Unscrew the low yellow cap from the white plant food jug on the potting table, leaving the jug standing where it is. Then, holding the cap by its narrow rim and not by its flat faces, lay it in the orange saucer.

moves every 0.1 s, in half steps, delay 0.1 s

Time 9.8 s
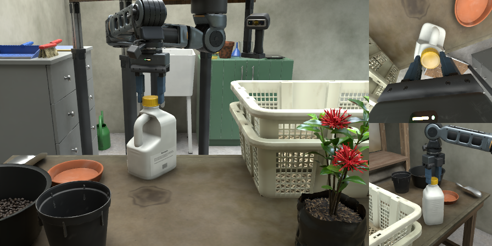C518 R473563473500600500400500508046e438518554

R500482504
R499468503
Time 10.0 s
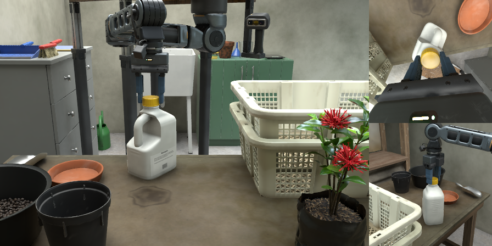C518 R473562473500600500400500499046e438517554

R499460503
R500464504
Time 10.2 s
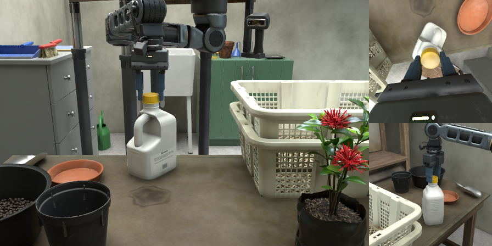C518 R473559473500600500400500498046e439515554

R500472504
R499482503
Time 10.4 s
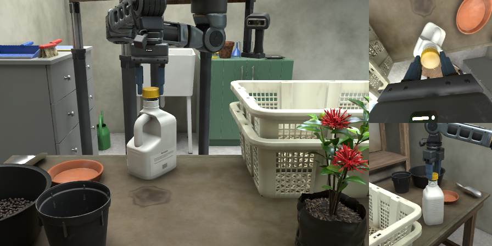C518 R473555473500600500400500498046e439514554

R501490502
hold
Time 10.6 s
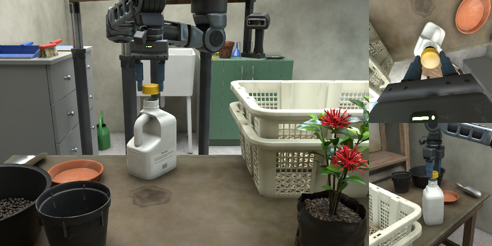C518 R473554473500600500400500498046e439514554

R499496503
hold
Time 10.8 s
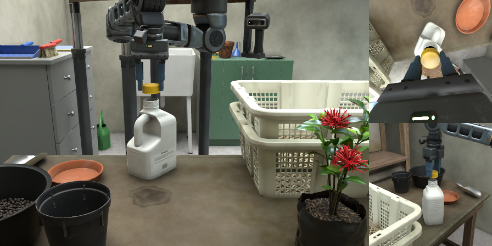C518 R473554473500600500400500499046e439514554

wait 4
R501498502
hold
hold
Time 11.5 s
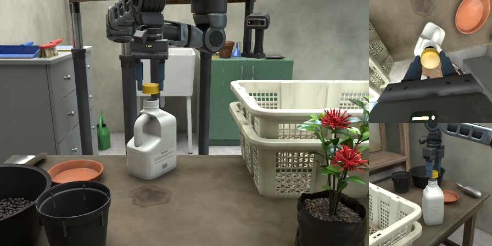C518 R473554473500600500400500498046e439514554

R499496503
hold
R494496496500502500500
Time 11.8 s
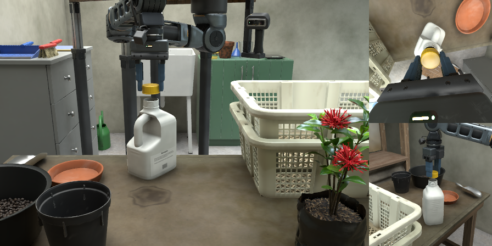C518 R473554473500600500400500499046e439514554

R482496484500506500500
R468496471500510500500e512492488
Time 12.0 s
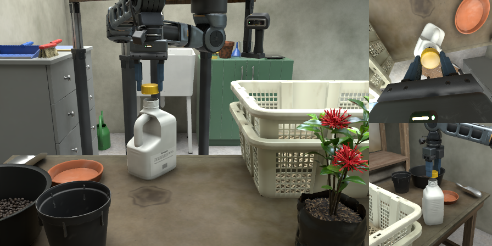C518 R471554471500600500400500501046e440514553

R456496459498514501500e517490481
R440494449498520501500e523496474
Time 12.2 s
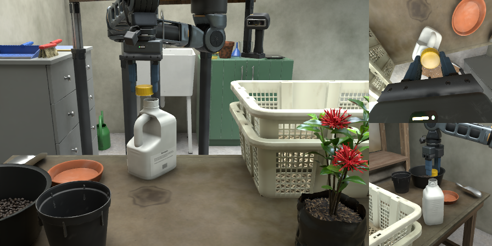C518 R466554466500600500400500506046e442513551

R424494443498524501500e530496466
R411496452498524501500e528492471
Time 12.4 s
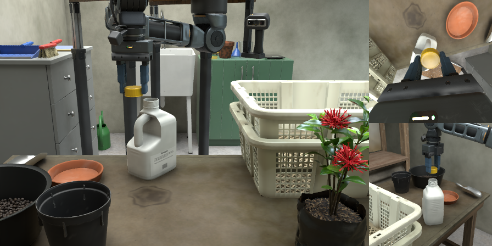C518 R458554460501600500401500515046e445512547

R400496472498524501500
R399508497498526501500
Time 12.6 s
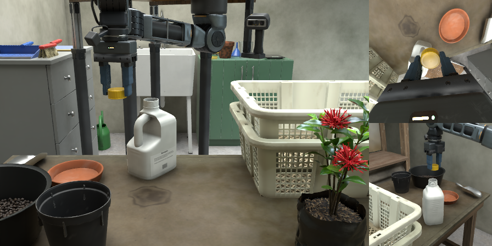C518 R448554456501600500403501524046e448512544

R404530517498526501500
R420556522498526501500
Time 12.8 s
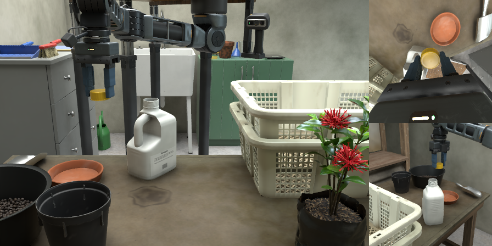C518 R438557457501600500406501533046e446514545

R439580516500526500500e483540515
R456594505501526502500
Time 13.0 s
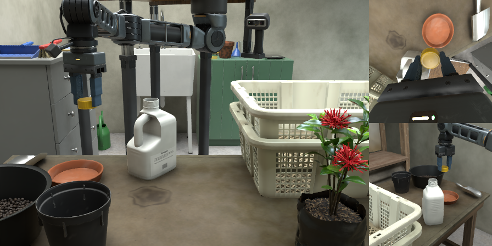C518 R431566459501600500409501542046e444518547

R464598499499526503500
R471594496498524501500
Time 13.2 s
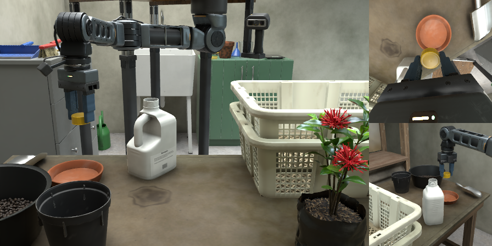C518 R427578458500600500414500551046e444524546

R477580498498520501500
R484562499500516500500
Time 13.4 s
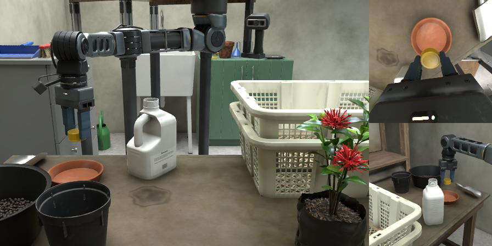C518 R424587458500600500418500558046e445529545

R488544499500512500500
R493526499498508501500
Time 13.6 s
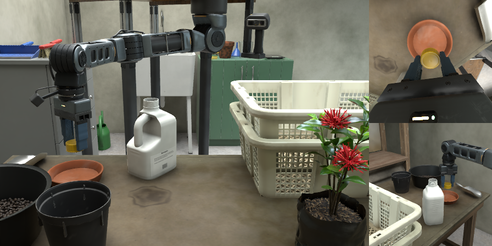C518 R423593457501600500421500562046e447532544

R496512500
hold
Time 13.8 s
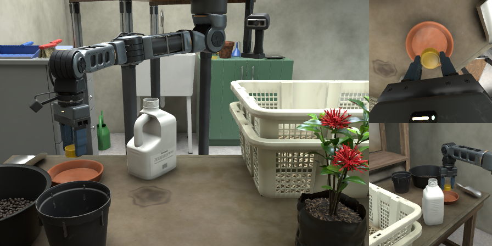C518 R422595457500600500422500563046e447534544

R501496502
hold
hold
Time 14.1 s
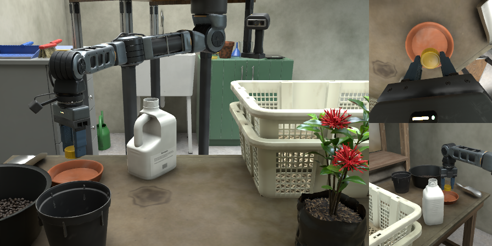C518 R423595457500600500422500563046e447534544

R501504502e502496495
R500512500
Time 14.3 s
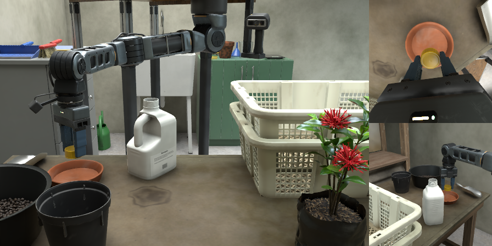C518 R423596457500600500422500563046e447533544

R501522497500500500500
R502532499
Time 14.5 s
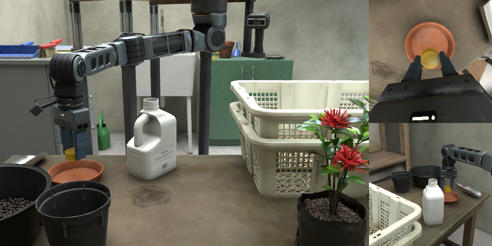C518 R423598457500600500423500563046e448534543

R502538499
R500544500
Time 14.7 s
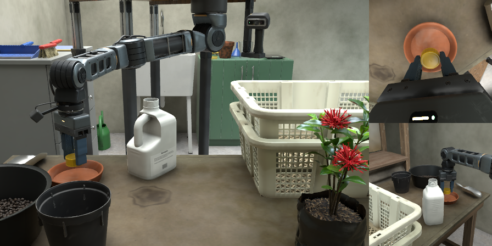C518 R423603456500600500422500563046e449537542

R500538500
R499528503
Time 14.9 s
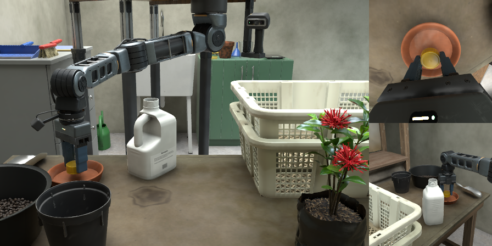C518 R423608456500600500423500563046e450539541

R499518503
R501510502500500500524
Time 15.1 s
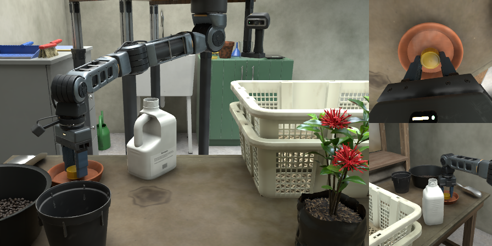C518 R423610456500600500422500563046e451541541

R501502502
hold
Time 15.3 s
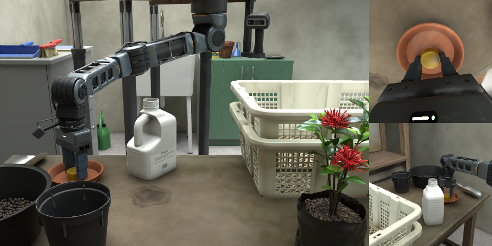C518 R423611456500600500423500563046e451541541

hold
hold
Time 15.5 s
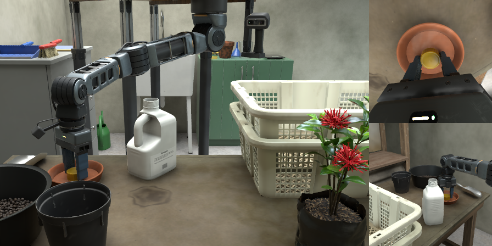C518 R423611456500600500422500563058e451541541

hold
hold
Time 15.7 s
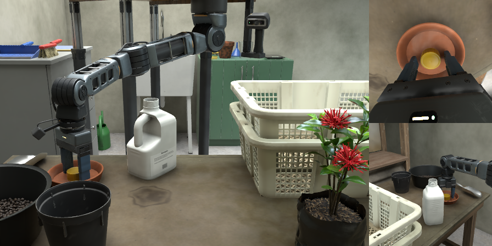C518 R423611456500600500422500563070e451541541

hold
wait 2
R499484503500500500504
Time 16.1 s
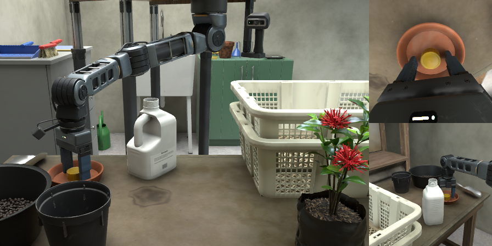C518 R423611456500600500423500563070e451541541

R501470502500500500524
R501454502
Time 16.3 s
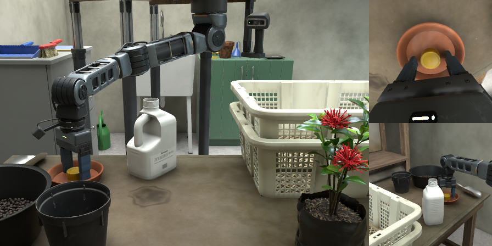C518 R423609456500600500423500563070e451540541

R501442502
R499428503e489460505
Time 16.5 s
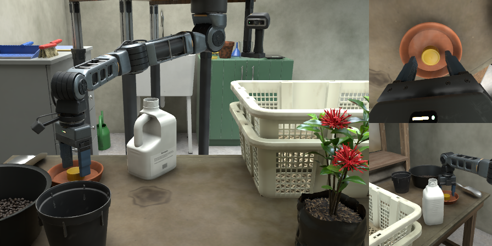C518 R423604456500600500422500563080e449537542

R499422503e492458502
R501426502e496464502
